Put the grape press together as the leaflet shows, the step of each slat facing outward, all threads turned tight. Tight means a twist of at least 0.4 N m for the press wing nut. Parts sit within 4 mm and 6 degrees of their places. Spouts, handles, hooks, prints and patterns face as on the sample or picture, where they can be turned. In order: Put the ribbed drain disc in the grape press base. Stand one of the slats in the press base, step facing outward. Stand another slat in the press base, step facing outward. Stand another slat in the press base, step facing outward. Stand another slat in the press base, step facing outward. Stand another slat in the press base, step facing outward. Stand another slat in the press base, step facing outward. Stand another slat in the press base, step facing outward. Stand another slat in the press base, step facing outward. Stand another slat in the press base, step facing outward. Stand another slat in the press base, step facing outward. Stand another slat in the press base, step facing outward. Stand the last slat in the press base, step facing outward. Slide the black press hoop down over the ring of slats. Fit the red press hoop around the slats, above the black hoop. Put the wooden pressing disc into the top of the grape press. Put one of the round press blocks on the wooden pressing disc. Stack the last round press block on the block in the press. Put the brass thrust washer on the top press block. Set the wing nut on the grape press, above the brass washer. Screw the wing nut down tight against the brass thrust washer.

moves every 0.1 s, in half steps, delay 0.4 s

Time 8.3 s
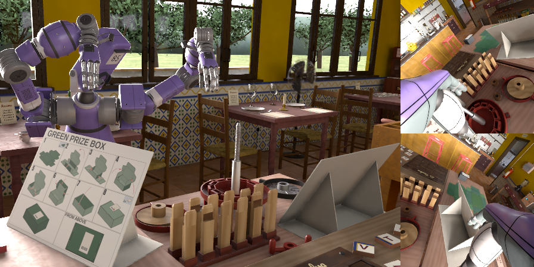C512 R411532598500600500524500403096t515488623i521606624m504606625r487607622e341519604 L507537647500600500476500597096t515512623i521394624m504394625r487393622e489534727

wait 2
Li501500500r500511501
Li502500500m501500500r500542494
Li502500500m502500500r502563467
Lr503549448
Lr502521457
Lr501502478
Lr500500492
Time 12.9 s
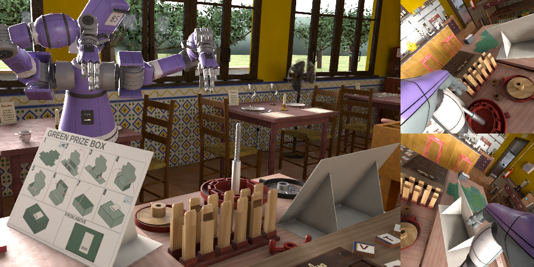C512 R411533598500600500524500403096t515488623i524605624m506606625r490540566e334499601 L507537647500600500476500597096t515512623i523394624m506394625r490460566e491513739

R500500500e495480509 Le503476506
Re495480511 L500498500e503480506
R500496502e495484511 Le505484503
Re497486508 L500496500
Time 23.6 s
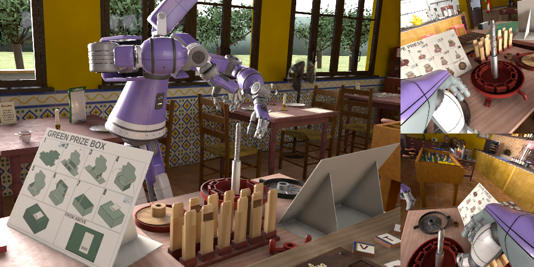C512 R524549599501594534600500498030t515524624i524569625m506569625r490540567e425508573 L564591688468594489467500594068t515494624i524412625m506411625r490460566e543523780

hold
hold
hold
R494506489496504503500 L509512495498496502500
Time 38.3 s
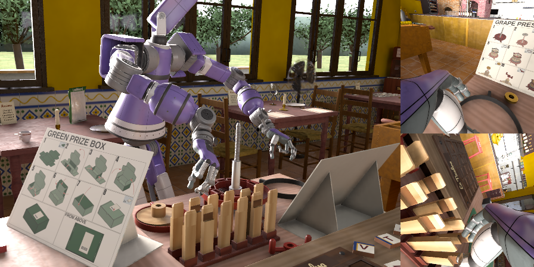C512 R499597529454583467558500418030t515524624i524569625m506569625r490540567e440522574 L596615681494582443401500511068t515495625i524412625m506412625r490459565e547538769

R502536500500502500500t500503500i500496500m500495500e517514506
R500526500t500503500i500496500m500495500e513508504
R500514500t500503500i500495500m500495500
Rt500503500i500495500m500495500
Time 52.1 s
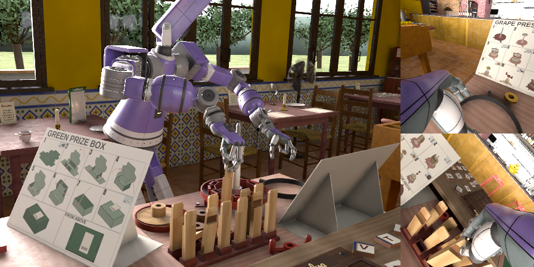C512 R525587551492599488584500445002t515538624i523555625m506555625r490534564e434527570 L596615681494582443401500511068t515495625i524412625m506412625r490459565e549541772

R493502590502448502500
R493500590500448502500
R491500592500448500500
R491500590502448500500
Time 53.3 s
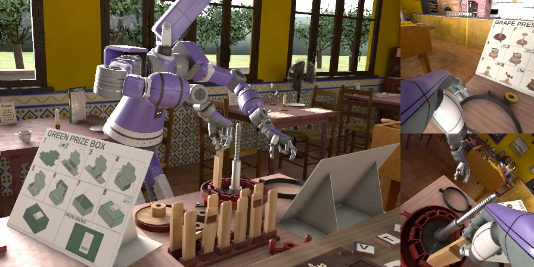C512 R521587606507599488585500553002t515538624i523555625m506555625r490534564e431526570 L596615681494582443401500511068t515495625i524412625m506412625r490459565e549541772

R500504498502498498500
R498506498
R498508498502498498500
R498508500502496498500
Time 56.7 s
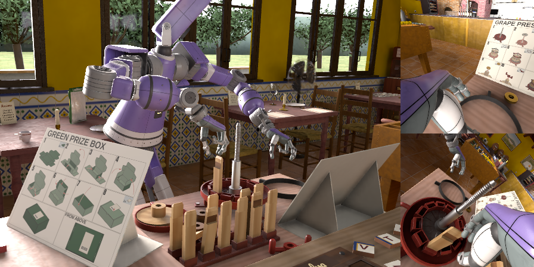C512 R514589598506599485592500538028t515525624i524568626m506569625r490538566e422528571 L596615681494582443401500511068t515495625i524412625m506412625r490459565e549541772

R506512414492552503500
R510510414490554501500
R512510413490554501500
R512510413490552503500
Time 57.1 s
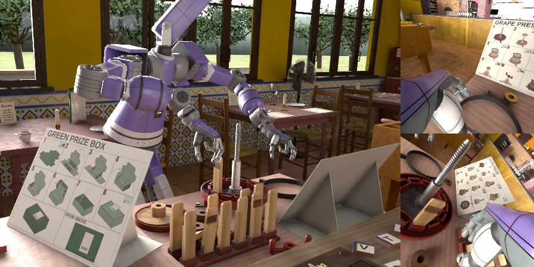C512 R509592581497598479600503499030t514524624i524569626m506569625r490540566e415527572 L596615681494582443401500511068t515495625i524412625m506412625r490459565e549541772

R513512411492552503500e550504495
R514510413492552501500
R512510415490550501500
R511510420490548503500
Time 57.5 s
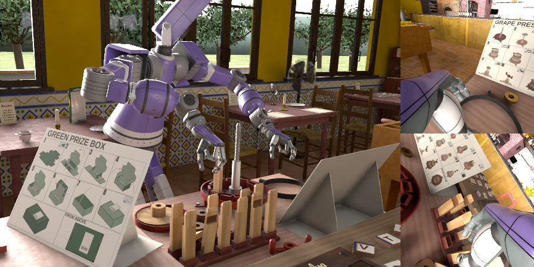C512 R510594562486596477591503460030t514524624i524569626m506569625r490540566e420529571 L596615681494582443401500511068t515495625i524412625m506412625r490459565e549541772

R508508440494536503500
R506504461496524501500
R503502481
hold
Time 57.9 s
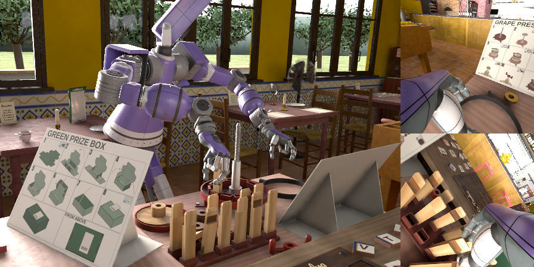C512 R512596543476595479569501428030t514524624i524569626m506569625r490540566e431531570 L596615681494582443401500511068t515495625i524412625m506412625r490459565e549541772

hold
hold
hold
R502512500t501501500i500497500m500498500
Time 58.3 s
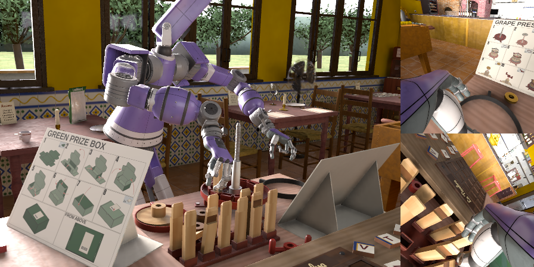C512 R513597535472594481557500418030t514524624i524569626m506569625r490540566e438532571 L596615681494582443401500511068t515495625i524412625m506412625r490459565e549541772

R502524500500502500500t501505500i500494500m500495500
R500534500i500494500m500495500
R500540500i500494500m500495500
R500536500t500503501i500494500m500495500e510508503
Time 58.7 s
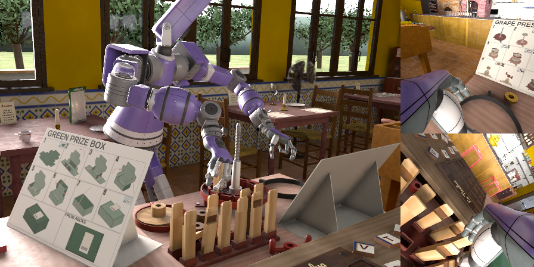C512 R513597535472594480558500418030t515524624i524569626m506569625r490540566e438532571 L596615681494582443401500511068t515495625i524412625m506412625r490459565e549541772

R500528500t499503501i500494500m500495500
R502514500500500500500t499504500i500494500m500494500
Rt500506500i500494500m500494500
Rt500507500i500494500m500494500
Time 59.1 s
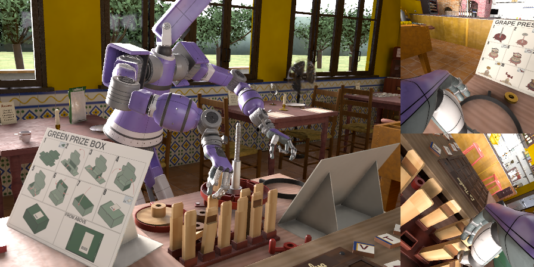C512 R513605535472594481557500418018t516529624i524561626m506563626r490540566e440535571 L596615681494582443401500511068t515495625i524412625m506412625r490459565e549541772

Rt500504499i500498499m500494499
Rt501510497i498493498m500496498r500500499
Rt503526489i496486493m499490493r500500498
Rt506541478i495482490m499484489r500500497
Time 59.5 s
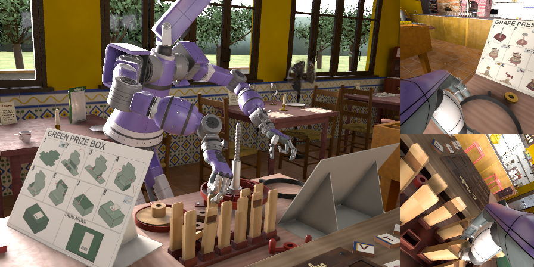C512 R513607535472594481557500418007t515534625i524555626m506556626r490540566e441536572 L596615681494582443401500511068t515495625i524412625m506412625r490459565e549541772

Rt507543476i495479489m498482489r500500497
Ri494479489r500500497
Rt506540477r500500497
Ri494478488m498482489r500495501
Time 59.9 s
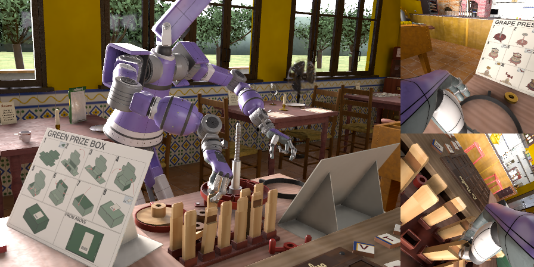C512 R513607535472594481557500418003t514535625i524552626m506553625r490540565e441536572 L596615681494582443401500511068t515495625i524412625m506412625r490459565e549541772

Ri493478488r500496502
Rr500496503
Rr500498502
hold
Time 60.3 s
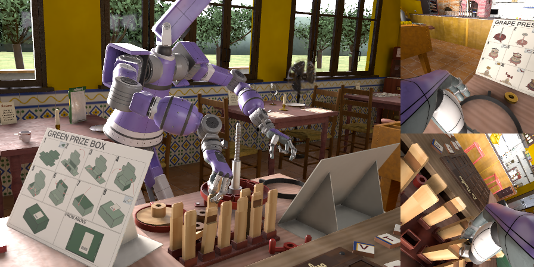C512 R513607535472594481557500418002t515536624i525553626m507554625r490540561e441536572 L596615681494582443401500511068t515495625i524412625m506412625r490459565e549541772

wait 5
R500484500
R500466500500498500500
R500446500500488500500
R501434504500474500500
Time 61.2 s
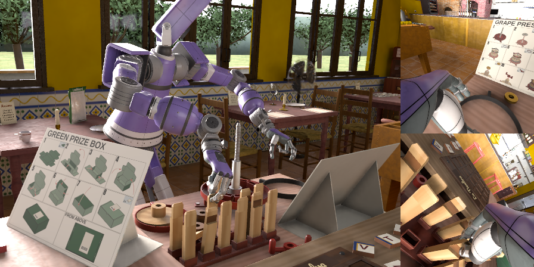C512 R513607535472594481557500418002t515536624i525553626m506554625r490534565e441536572 L596615681494582443401500511068t515495625i524412625m506412625r490459565e549541772

R499434506500462500500
R500442512500454502500
R504456528502450500500
R508474543502450500500
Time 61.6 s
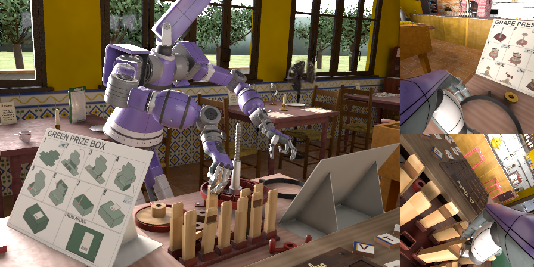C512 R513599535473594478562500422002t515536624i525553626m506554625r490534565e439534571 L596615681494582443401500511068t515495625i524412625m506412625r490459565e549541772

R510490555500450500500e468486501
R513496565500450500500
R514500567502450500500
R514500569502448500500
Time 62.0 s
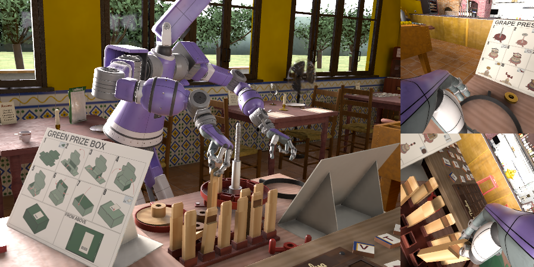C512 R514588540482594471585500448002t515536624i525553626m506554625r490534565e429528570 L596615681494582443401500511068t515495625i524412625m506412625r490459565e549541772

R514500567502450500500
R513500565502450500500
R513500565500450500500
R514500567500450500500
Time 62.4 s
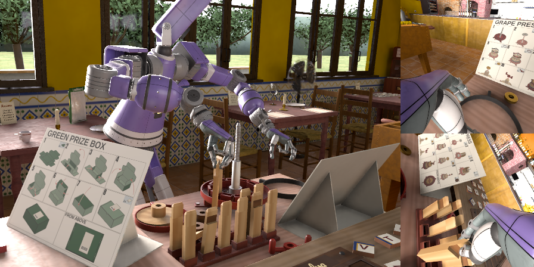C512 R518587553494594466599500484002t515536624i525553626m506554625r490534565e423527570 L596615681494582443401500511068t515495625i524412625m506412625r490459565e549541772

R514500567500450502500
R514500567500448502500e516492498
R513500565502448500500e516490498
R513498565502450500500
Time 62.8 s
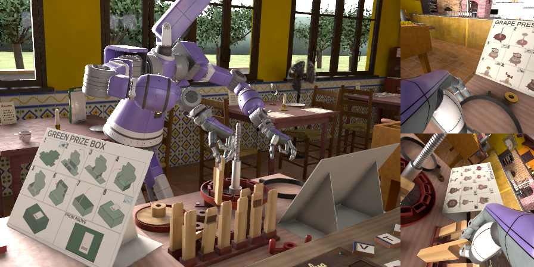C512 R521587568507594466598500521002t515536624i525553626m506554625r490534565e422526571 L596615681494582443401500511068t515495625i524412625m506412625r490459565e549541772

R513500565500450500500
R515500564500448500500
R515500562500450500500
R512502555500454500500
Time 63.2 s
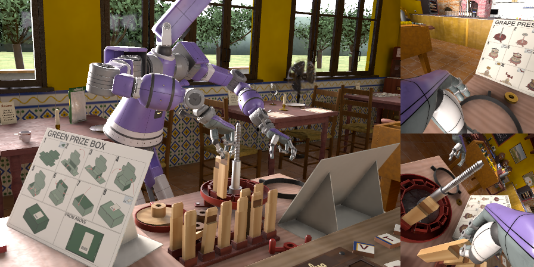C512 R525586582519594472582500557002t515536624i525553626m506554625r490534565e425525570 L596615681494582443401500511068t515495625i524412625m506412625r490459565e549541772

R507508537502464500500
R505512518502476500500
R501510504
hold
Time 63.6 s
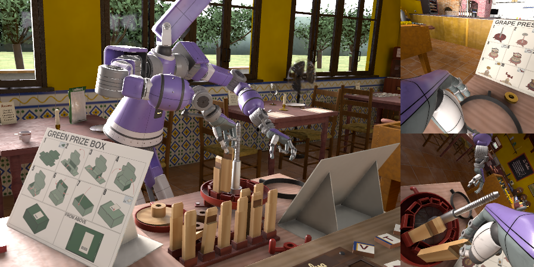C512 R528586597528594480556500583002t515536624i525553626m506554625r490534565e432526570 L596615681494582443401500511068t515495625i524412625m506412625r490459565e549541772

R500500500500500500500
hold
hold
R498502498500502498500
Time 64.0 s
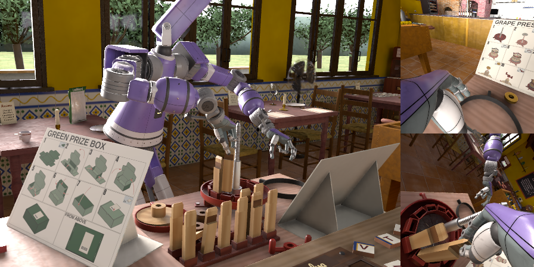C512 R529588600531594486543500590002t515536624i525553626m506554625r490534565e436529570 L596615681494582443401500511068t515495625i524412625m506412625r490459565e549541772

R498506498500506498500
R498508500502508498500
R498508500502506498500
hold
R498502500500502498500
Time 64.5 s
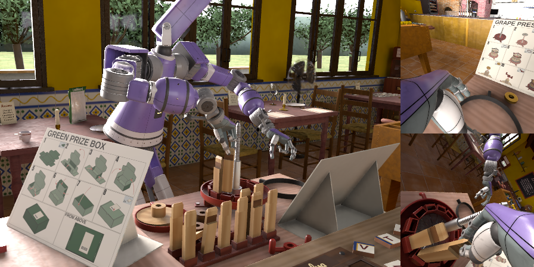C512 R529589600531594485544499590002t515536624i525553626m506554625r490534565e435529570 L596615681494582443401500511068t515495625i524412625m506412625r490459565e549541772

hold
R500500500500500500500
hold
R500502502
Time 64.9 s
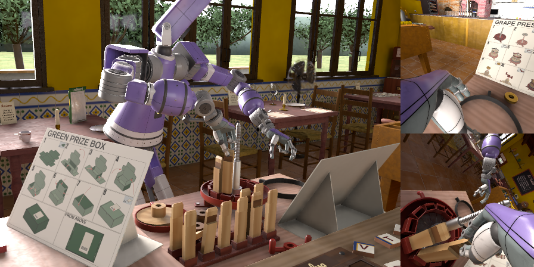C512 R529590600532594485547498588002t515536624i525553626m506554625r490534565e434530570 L596615681494582443401500511068t515495625i524412625m506412625r490459565e549541772

R500506502
R500510502
R500514500
R500520500e504502501
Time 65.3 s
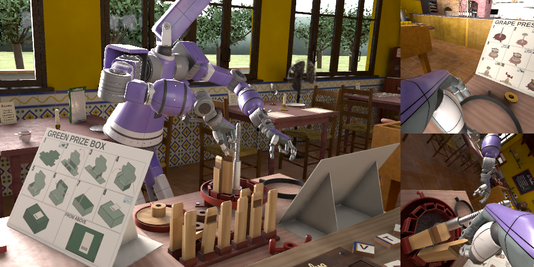C512 R529590600532593485548498588002t515536624i525553626m506554625r490534565e434530570 L596615681494582443401500511068t515495625i524412625m506412625r490459565e549541772

R500526500e506504501
R500528500
R500530500
R500516500
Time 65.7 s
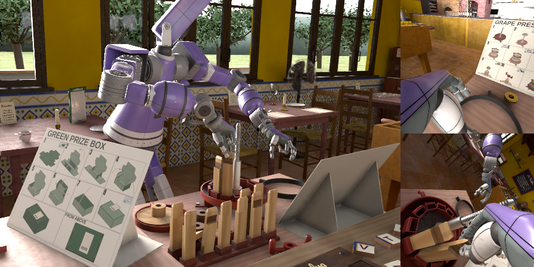C512 R529593601532593485548498588002t515536624i525553626m506554625r490534565e434531570 L596615681494582443401500511068t515495625i524412625m506412625r490459565e549541772

R500504500
hold
hold
Rt503522491i497489495m500490495
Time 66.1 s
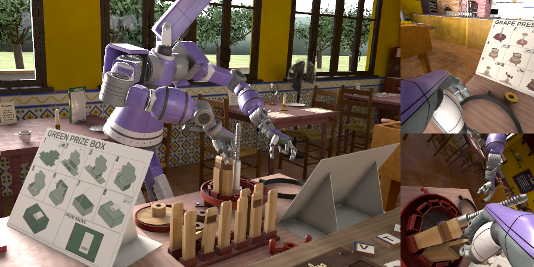C512 R529599601532593485548498588002t515536624i525553626m506554625r490534565e435532571 L596615681494582443401500511068t515495625i524412625m506412625r490459565e549541772

R500498500t499500500i500499500m500499500
Rt500499500i500501500m500501500
R500496500t500499500i499502500m499502500
R500482500t500500499i500502499m499502499
R499468496500502500500t500499500i500503500m500502500
R497458480498510500500t500493500i500510500m500508500r500502501
R492454461494522503500t500489500i499513500m500512500r500504501
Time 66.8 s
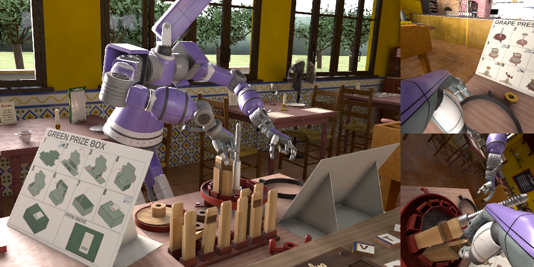C512 R529598601532593485548498588006t514534625i525554626m506555625r490534565e435533571 L596615681494582443401500511068t515495625i524412625m506412625r490459565e549541772

R489470441490534503500t500492500m500510500r500505501
R487486425488544504500t500497500
R486496419488548504500m501502500e478480499
R488496417486548504500r500501500
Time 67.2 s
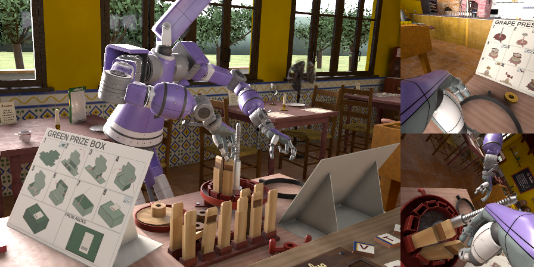C512 R528592599532593483551499586013t514531624i525559626m506559625r490535565e433530570 L596615681494582443401500511068t515495625i524412625m506412625r490459565e549541772

R488496417486548504500
R488496415486548504500
R486498417487548506500
R486498417489548506500
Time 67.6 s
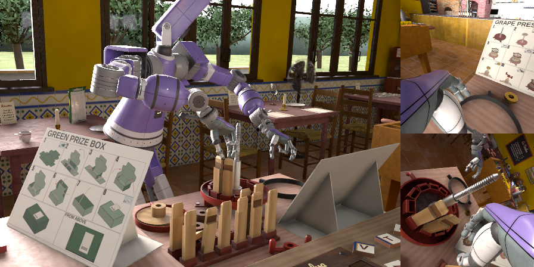C512 R525588583521592468574506567030t514524624i524569625m506569625r490539566e428525570 L596615681494582443401500511068t515495625i524412625m506412625r490459565e549541772

R488498417486548504500
R490498415486548504500
R490496417486548504500e528494500
R488496417486548504500
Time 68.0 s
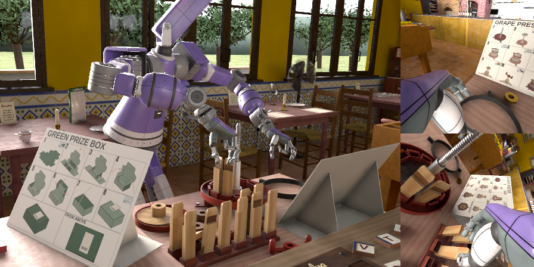C512 R521587564504589454592515536030t515524624i524569625m507569625r490540566e426524570 L596615681494582443401500511068t515495625i524412625m506412625r490459565e549541772

R490496415486548504500
R488500415487548506500
R489498413486548504500
R490500415486548504500
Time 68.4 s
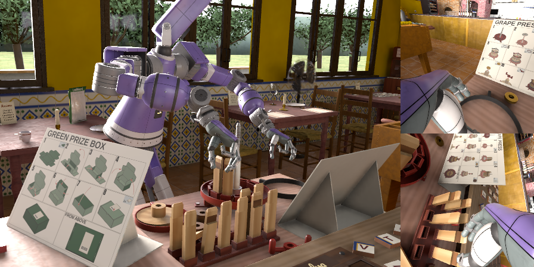C512 R518587545483584449598519499030t515524624i524569625m507570625r490540566e430524570 L596615681494582443401500511068t515495625i524412625m506412625r490459565e549541772

R491510424487546506500
R493522436487546506500e573514516
R495540454486546504500
R500550472488542504500
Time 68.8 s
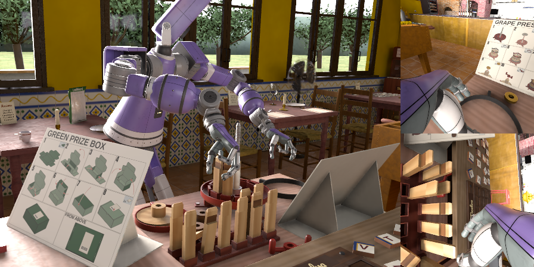C512 R514586527461578451590521462030t515524624i524569625m507570625r490540566e439525570 L596615681494582443401500511068t515495625i524412625m506412625r490459565e549541772

R500548486490532503500
R501536496494518503500
R500520500496508501500
R500506502498502500500
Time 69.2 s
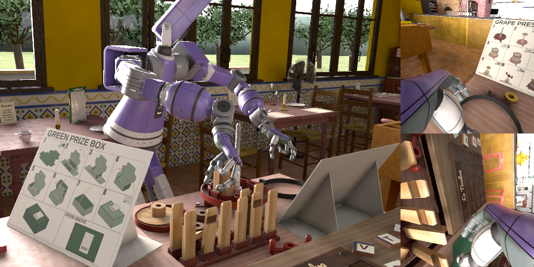C512 R512590513443573461570518431030t515524624i524569625m507570625r490540566e454529573 L596615681494582443401500511068t515495625i524412625m506412625r490459565e549541772

hold
hold
hold
R500512498t500503500i500497500m500498500
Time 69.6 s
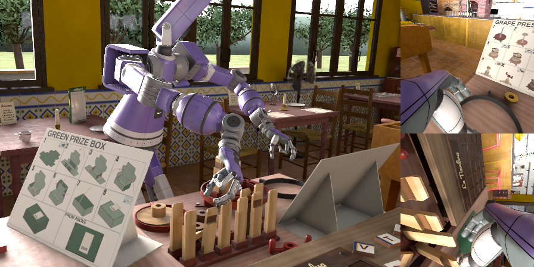C512 R511597511436570468557516419030t515524624i524569625m507570625r490540566e465535578 L596615681494582443401500511068t515495625i524412625m506412625r490459565e549541772

R500524498500502500500t500505500i500495500m500496500
R502534500t500505500i500495500m500496500
R504538499t500505500i500494500m500496500
R500538500498502498500t500504500i500494500m500496500
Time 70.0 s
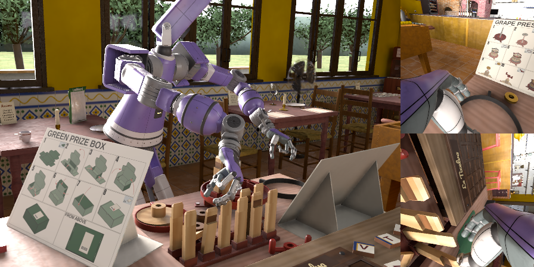C512 R511598511436570468557516419030t515524624i524569625m507569625r490540566e465535578 L596615681494582443401500511068t515495625i524412625m506412625r490459565e549541772

R500528500t500504500i500494500m500496500
R500516500500500500500t500504500i500494500m500496500
Rt500504500i500494500m500496500
Rt500504500i500494500m500495500
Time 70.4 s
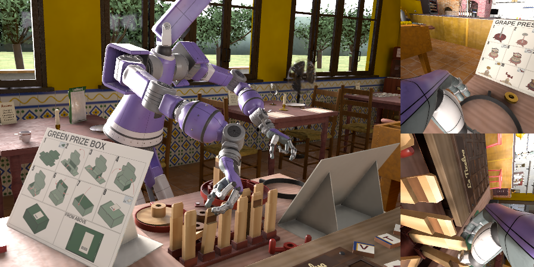C512 R511605511435569469556516419018t515530624i524562626m507564625r490540566e468539581 L596615681494582443401500511068t515495625i524412625m506412625r490459565e549541772

R500500500t501500500i499499499m500495500
Rm500495500
Rt500500499m500495500
Rm500497500
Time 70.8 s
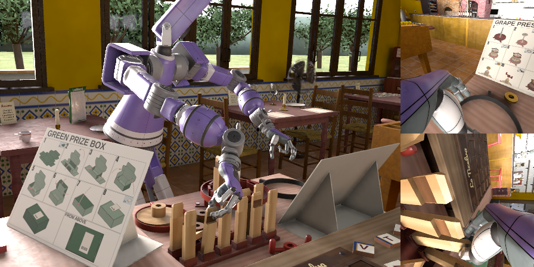C512 R511608511435570469556515418008t515534625i524556626m507559625r490540566e469542582 L596615681494582443401500511068t515495625i524412625m506412625r490459565e549541772

Rt502518494i499493497m499494496r500500499
Rt504534486i497485494m498488492r500500497
Rt506542477i496480491m498482488
Rt506540478i496480490r500500497
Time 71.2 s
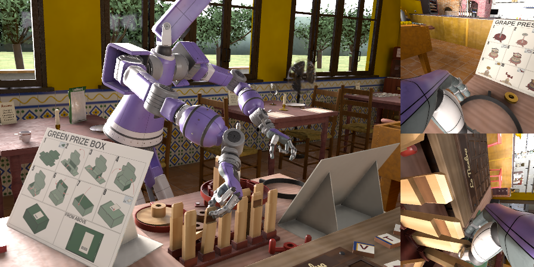C512 R511608511435570469556515418007t515533625i523555625m507554626r490540566e469542582 L596615681494582443401500511068t515495625i524412625m506412625r490459565e549541772

Ri496480490r500500497
Rr500500497
Rr500500497
hold
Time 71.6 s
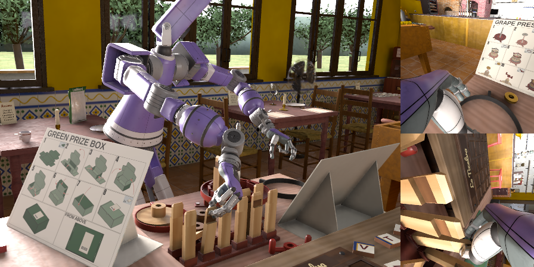C512 R511608511435570469556515418002t515537624i522554625m505554625r490540563e469542582 L596615681494582443401500511068t515495625i524412625m506412625r490459565e549541772

Rr500496500
hold
hold
hold
hold
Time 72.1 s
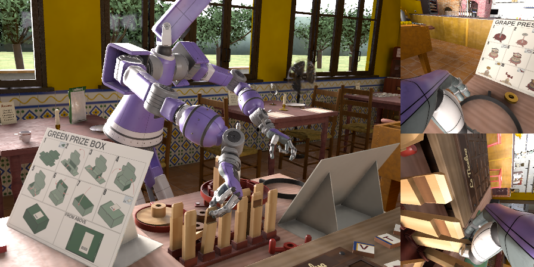C512 R511608511435570469556515418002t515537624i524554625m506554625r490540559e469542582 L596615681494582443401500511068t515495625i524412625m506412625r490459565e549541772

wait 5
R500484500
R500464500
R500434498
R498410500e476444477
R500394500e477436479
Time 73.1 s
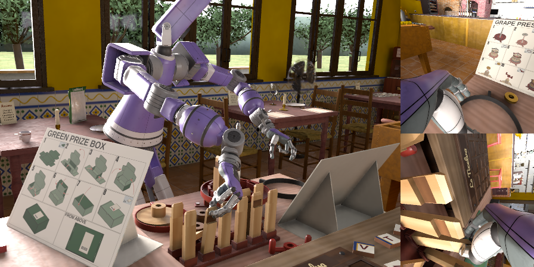C512 R511608511435570469556515418002t515537624i524554625m506554625r490536560e469542582 L596615681494582443401500511068t515495625i524412625m506412625r490459565e549541772

R500394500e482442484
R500394500
R501394504
R509404519500498500500
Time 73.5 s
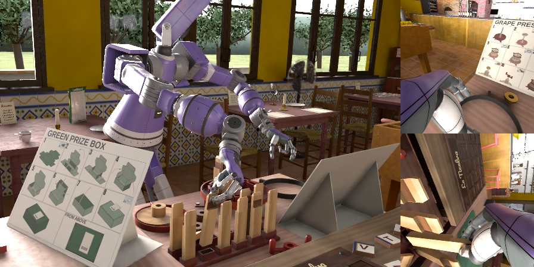C512 R511595511436570468556515418002t515537624i524553625m506554625r490536560e465534578 L596615681494582443401500511068t515495625i524412625m506412625r490459565e549541772

R518428540500496500500
R530468566498492498500
R539506587498488498500e496490501
R542526595498486498500
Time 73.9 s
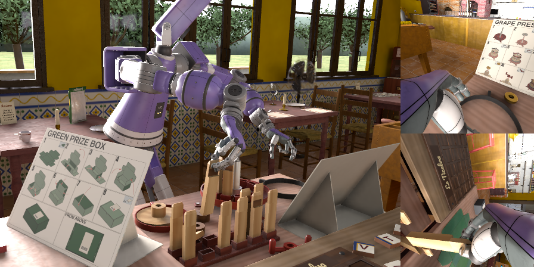C512 R512571511436570468556515419002t515537624i524553625m506554625r490536560e461522575 L596615681494582443401500511068t515495625i524412625m506412625r490459565e549541772

R544526597497486496500
R542528597499486496500
R542526595500486498500
R542526597498486498500e535508515
